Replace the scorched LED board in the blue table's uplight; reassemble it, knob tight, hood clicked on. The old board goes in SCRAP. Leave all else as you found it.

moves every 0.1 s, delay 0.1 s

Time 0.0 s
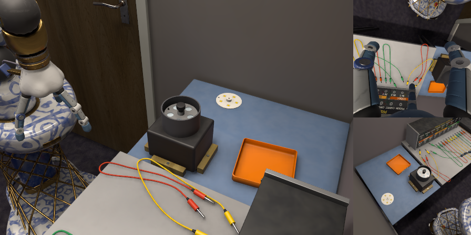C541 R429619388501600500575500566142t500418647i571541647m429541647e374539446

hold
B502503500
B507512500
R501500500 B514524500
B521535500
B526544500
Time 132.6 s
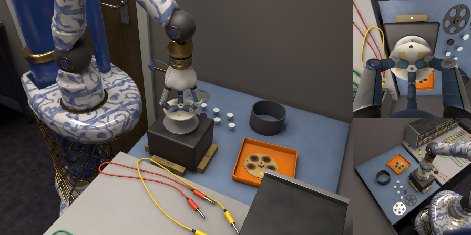C541 R501646430501600500586500551017t500483632i514507632m486507632e439541459

R500505500
R500506500
R499506500
R500505500
R500505500
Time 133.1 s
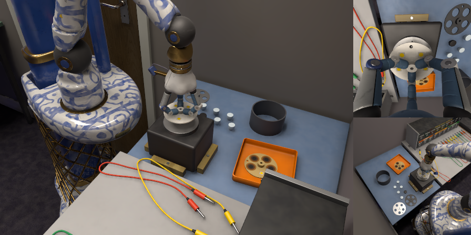C541 R502650430501600500586500551017t500483632i514507632m486507632e441541459

R500505500
R500506500
R500506500
R500505500
R499505500
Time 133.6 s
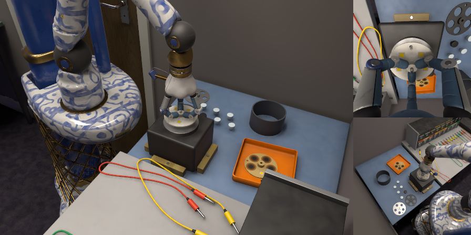C541 R502653430501600500586500551017t500483632i514507632m486507632e442542458

R499505500
R500505500
R500506500
R500506500
R500505500
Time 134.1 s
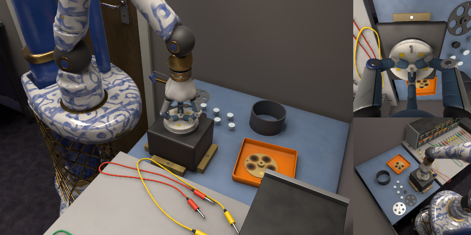C541 R502656430501600500586500551017t500483632i514507632m486507632e444542458

R500505500
R500504499
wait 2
Rt500503499i495497498m504497498
Rt500501499i498499499m502499499
Rt500499500i501500500m499500500
Rt500499500i501501500m499501500
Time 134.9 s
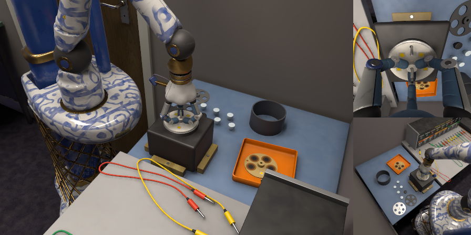C541 R502657429501600499586500551019t500482632i516508632m485508632e445543457

Rt500498500i502501500m498501500
Rt500497500m498501500
Rt500495500i504502500m496502500
Ri504503500m496502500
Rm497502500
hold
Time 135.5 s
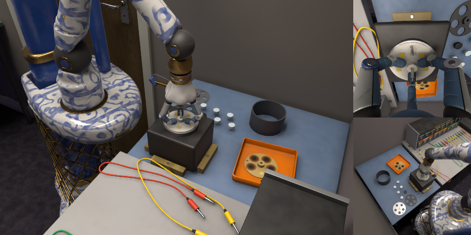C541 R502657429501600500586500551029t500477632i520511632m480510632e445543457

R500498500t500500501
R500490500
R500479501
R500466506
R501460514
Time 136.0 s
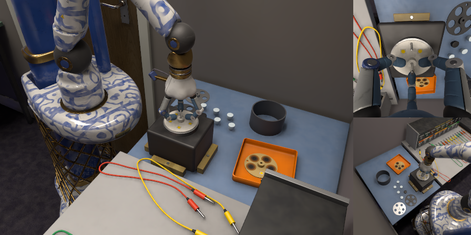C541 R502649430501600499586499551030t500477633i520511632m480511632e440541459

R502470531
R503487546
R504497554
R503500555
R503505555
